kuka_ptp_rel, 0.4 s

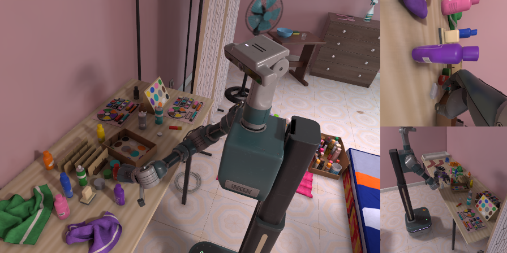R joints 36 17 -73 99 -16 -99 33, 511 -31 35, 21 -66 -72, 95 30 0, 25, tips 15 19 124, 15 74 126, 6 43 74, -10 41 66, -21 39 60. Torso joints 700. Base. Camera 56 688 988, 21 -76 -61, -94 -33 9

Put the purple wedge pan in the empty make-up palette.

PTP_REL {A1 -0.12, A2 0.19, A3 0.01, A4 0.12, A5 -0.05, A6 0.08, A7 0.03}
GRIP(24.4)
